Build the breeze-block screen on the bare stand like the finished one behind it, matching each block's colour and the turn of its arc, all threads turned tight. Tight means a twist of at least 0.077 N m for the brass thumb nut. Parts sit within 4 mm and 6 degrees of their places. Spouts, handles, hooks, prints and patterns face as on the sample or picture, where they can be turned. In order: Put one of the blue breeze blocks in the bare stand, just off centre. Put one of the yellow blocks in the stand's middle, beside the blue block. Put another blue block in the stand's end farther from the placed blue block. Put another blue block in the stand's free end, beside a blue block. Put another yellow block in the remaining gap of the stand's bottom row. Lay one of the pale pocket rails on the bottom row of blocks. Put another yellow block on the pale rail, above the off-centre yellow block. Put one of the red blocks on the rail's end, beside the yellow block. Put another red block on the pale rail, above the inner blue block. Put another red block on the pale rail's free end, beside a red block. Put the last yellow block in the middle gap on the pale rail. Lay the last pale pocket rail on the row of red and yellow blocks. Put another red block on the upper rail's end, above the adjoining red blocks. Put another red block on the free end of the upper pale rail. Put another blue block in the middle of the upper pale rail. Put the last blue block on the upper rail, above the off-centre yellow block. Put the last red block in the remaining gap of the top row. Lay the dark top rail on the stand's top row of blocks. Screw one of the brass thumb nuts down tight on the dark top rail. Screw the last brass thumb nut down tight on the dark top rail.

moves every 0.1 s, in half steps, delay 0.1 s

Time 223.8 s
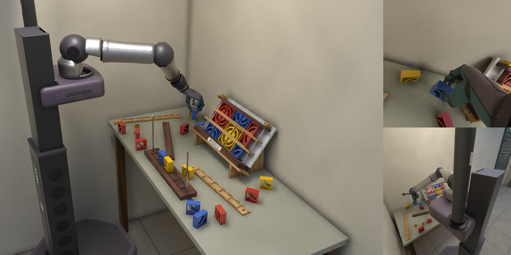C527 R513710724504600501600496507018t516531624i523564625m506564625r490541557l479541552e475613644

R474458426499550501500r500501499
R477464418500550500500e505482464
R479470409500550500500e504490456
R481474401500550500500e504492450
R484478395499550501500e504492447
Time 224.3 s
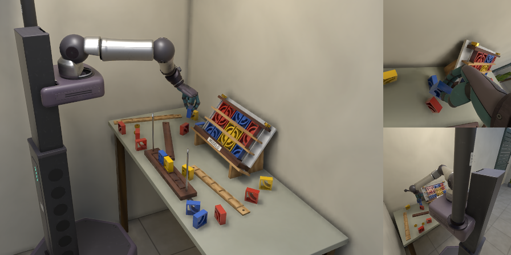C527 R507702710504600500596496472018t515531624i523564625m506564625r490542556l478541551e476608637

R485484390499550501500e502494443
R488486390499548501500
R489486389500548500500
R490488387499548499500
R490490387497550500500e496498432
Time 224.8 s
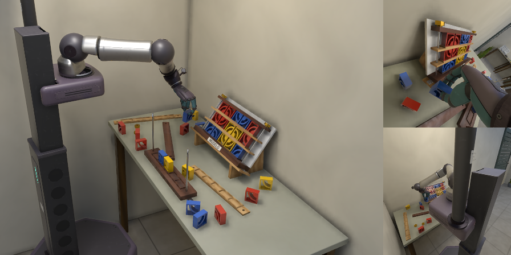C527 R504698687503600499580497440018t515531624i523564625m506564625r490542556l478541551e476606625

R492492386499550501500e493502430
R493492387499550501500
R495492388500550500500
R495494391500550500500
R496494393500548500500e479502428
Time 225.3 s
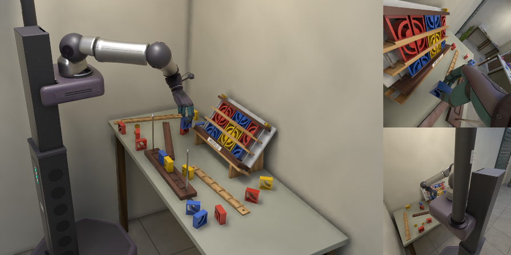C527 R503696664502600497554497416018t515531624i523564625m506564625r490542556l478541551e474605610

R498494394499548501500e477504432
R497496395499548501500e476506436
R498496397500550500500e473502436
R497500398500550500500e472504438
R500500398499550499500e473500444
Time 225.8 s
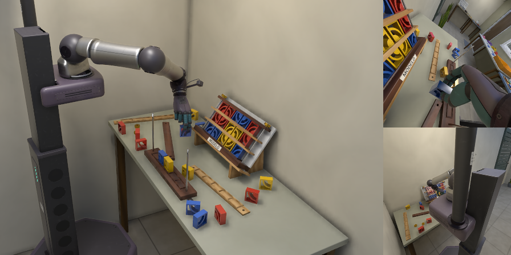C527 R502696642501600497521497402018t515531624i523564625m506564625r490542556l478541551e468606595

R498504400497548500500e476482455
R498506400500548500500e478478462
R497510401500548500500e476486460
R497514401500550500500e472504454
R496520403500550500500e473516458
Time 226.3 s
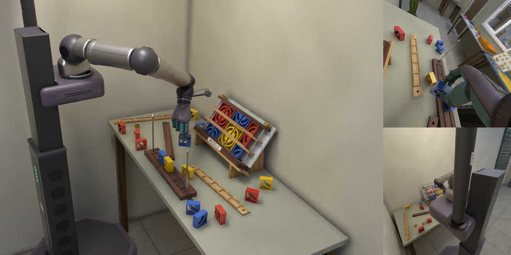C527 R502697621500600497486497401018t515531624i523564625m506564625r490542556l478541551e463603585

R494524404500550500500e472524456
R494528407500548500500e474526461
R493532408500548500500
R493536414500548500500
R492536418499550499500
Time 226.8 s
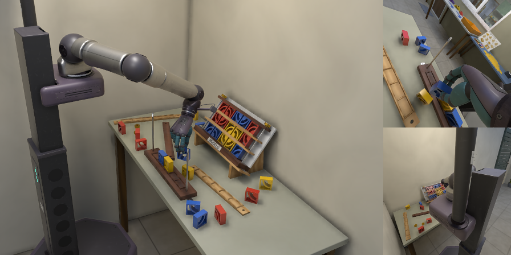C527 R500703601498600497452497412018t515531624i523564625m506564625r490542556l478541551e457608576

R491536428499550499500
R492536437499550499500
R494534449500548500500
R493530462500546500500
R496524475500540500500
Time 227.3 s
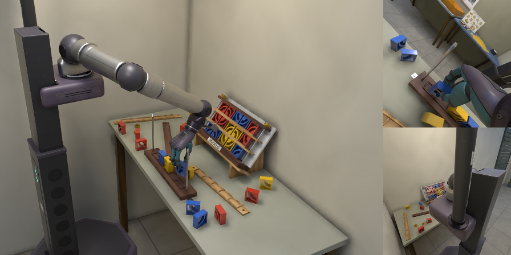C527 R499710586498600497424496435018t515531624i523564625m506564625r490542556l478541551e453615573

R496518486500532500500
R497510495500520500500
R499504499500512500500
hold
hold
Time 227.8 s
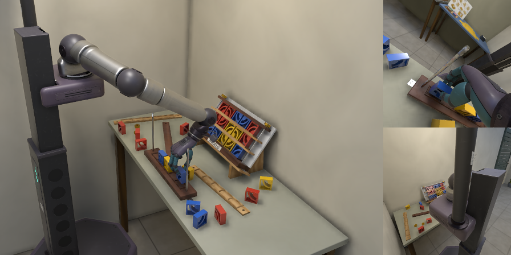C527 R499714582497600498412496453018t515531624i523564625m506564625r490542556l478541551e453619573

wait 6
R496498502t501508498r500501499
hold
hold
hold
R497502503499500501500
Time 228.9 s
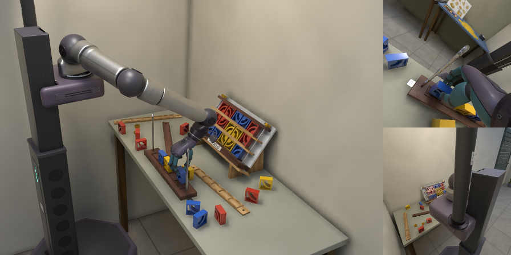C527 R499714582497600498412496454018t516531624i523564625m506564625r490543556l478541551e453620573

R499508504496498504500
R499516504495498506500
R500520506493498507500
R499520504
R499516501
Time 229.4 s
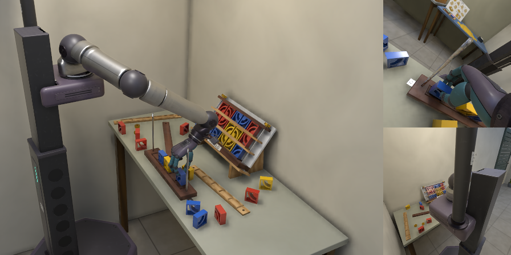C527 R499717583493600495412492453018t516531624i523564625m506564625r490543556l478541551e455622576

R497512500
Rt500506499i500496499
R497504500t500502500i500499500m500499500e497510500
R499502501t500499500i500501500m500501500
Rt500498500i500504500m500504500
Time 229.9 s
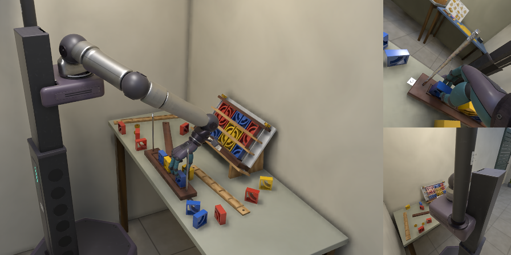C527 R499720583492600495412491453019t515530624i524564625m506564625r490543556l478541551e456624578

R497500500t500495500i500505500m500505500
Rt500493500i500506500m500507500r500498504l500500503
Rm500505500r500499503l500499503
Rr500498507l501498506
Rr500499504l500499504
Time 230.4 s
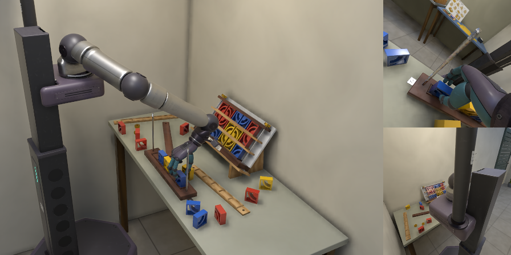C527 R499720583492600495412491453034t515523624i524571625m506572625r490542559l478541553e456625578

R497492500l500500503
R497480500r500500502l500500502
R497468503r500500502
R498458506500498500500r500500502
R500452524500492500500r500500502l500500501
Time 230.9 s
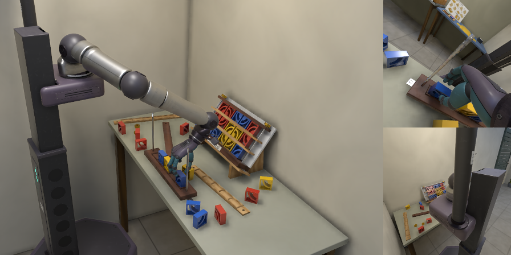C527 R499717583492600495412491453035t515522624i524571625m506572625r490540564l478540558e455623577

R502450552499482499500r500500502e513452509
R505452585497472497500e532446531
R505456614496462496500l501500501
R508466633497456495500
R509472644497454495500
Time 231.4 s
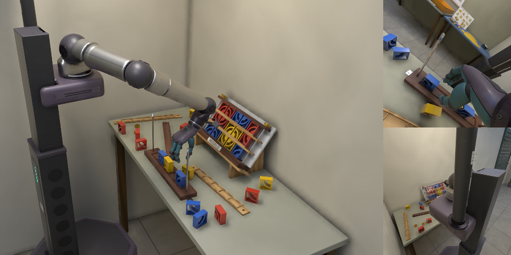C527 R500707597495600492421491439035t515522624i524571625m506572625r490540566l479540559e459614580

R510482645497454495500
R512490647497456495500
R510498645498456493500
R510500645498458493500e539512601
R509502647500458494500
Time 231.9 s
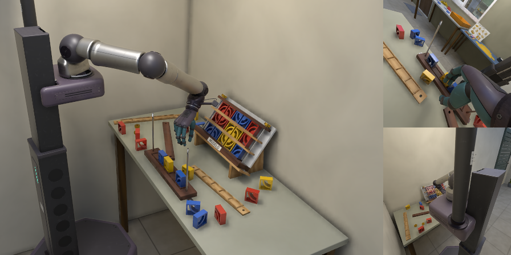C527 R504705628502599489445492417035t515522624i524571625m506572625r490540566l479540560e469610597

R507504645500458494500
R506504647500458494500
R505502646501458493500
R505498646501458493500
R503498644501458493500
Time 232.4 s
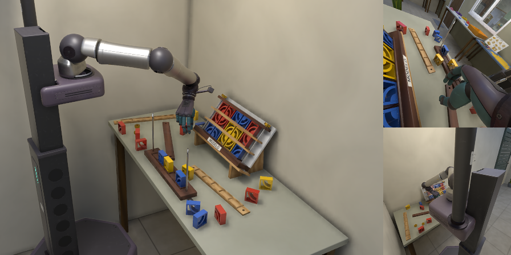C527 R507706658509599490472493404035t515522624i524571625m506572625r490540566l479540560e475613619

R506498644501458493500e497510612
R506500644502458494500e491514612
R513504642502456494500
R518510639504456493500
R528520629504454493500
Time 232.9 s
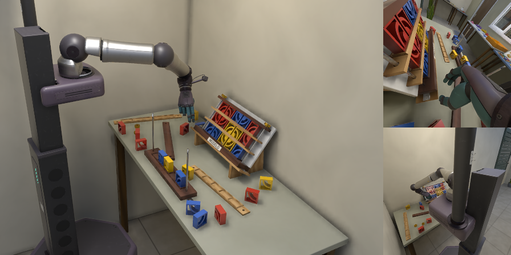C527 R510706689516599495502495400035t515522624i524571625m506572625r490540566l479540560e475614643

R540532615504456493500
R548542591504456493500
R548550564504458493500
R539548537504462496500
R525540517504468496500
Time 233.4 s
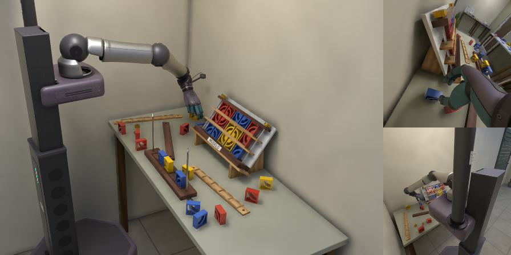C527 R519714710520598503533496406035t515522624i524571625m506572625r490540566l479540560e470620662

R514526505503476497500
R507514498503486497500
hold
hold
hold
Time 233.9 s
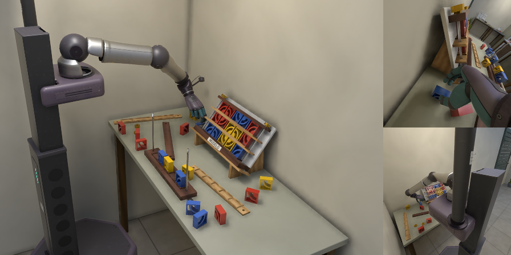C527 R521718712521597507545496411035t515522624i524571625m506572625r490540566l479540560e469622662

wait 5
R498498496
hold
hold
hold
hold
R500506497500498500500
R500514497
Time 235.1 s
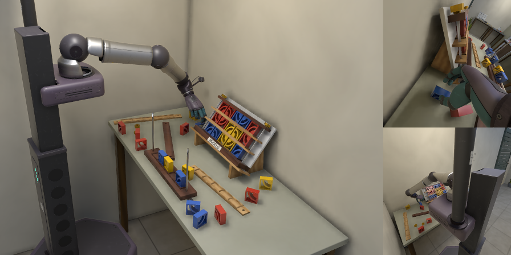C527 R521718711522597507545496411035t515522624i524571625m506572625r490540566l479540560e470622662

R500526497
R499532499t500505500i500495500m500495500
R499530499m500491500
R499522499i500495500m500496500
R499512499t500504500i500495500m500495500
